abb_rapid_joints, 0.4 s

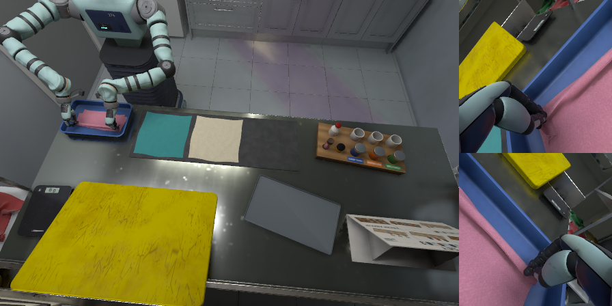R joints 94 48 -98 93 -145 64 -112, 597 -121 25, 0 0 -100, 100 -1 0, 0, tips 10 44 99, 17 35 102, 3 50 104. L joints 66 35 -54 88 61 -92 88, 606 90 26, 1 0 -100, -100 0 -1, 0, tips 15 -38 102, 18 -42 105, 4 -35 104. Torso joints 228. Base. Camera 1201 715 1055, -44 -3 -90, -9 100 1
T_ROB_R: MoveAbsJ [94.1,47.8,-98.0,93.1,-145.1,63.9,-111.8], vmax, fine, tool0;
T_ROB_R: g_MoveTo 0.0;
T_ROB_R: Set_thumb [10.3,44.0,99.3];
T_ROB_R: Set_index [17.0,34.7,102.3];
T_ROB_R: Set_middle [2.6,49.7,103.9];
T_ROB_L: MoveAbsJ [66.3,35.0,-54.1,88.0,61.2,-91.7,88.1], vmax, fine, tool0;
T_ROB_L: g_MoveTo 0.0;
T_ROB_L: Set_thumb [14.5,-37.9,102.4];
T_ROB_L: Set_index [18.4,-41.8,105.4];
T_ROB_L: Set_middle [3.9,-35.4,103.9];
Set_torso [228.3];
Set_base [0.0,0.0,0.0];

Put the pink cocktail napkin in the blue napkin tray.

T_ROB_R: MoveAbsJ [94.1,47.5,-97.9,92.2,-144.5,63.5,-112.4], vmax, fine, tool0;
T_ROB_R: Set_thumb [16.4,61.6,88.6];
T_ROB_R: Set_index [15.5,21.7,94.1];
T_ROB_R: Set_middle [3.8,42.0,100.3];
T_ROB_L: MoveAbsJ [66.5,34.8,-53.9,87.1,61.4,-91.1,87.4], vmax, fine, tool0;
T_ROB_L: Set_thumb [17.3,-63.9,87.2];
T_ROB_L: Set_index [14.6,-17.8,91.4];
T_ROB_L: Set_middle [4.5,-27.1,98.4];
Set_base [0.0,-0.1,0.0];
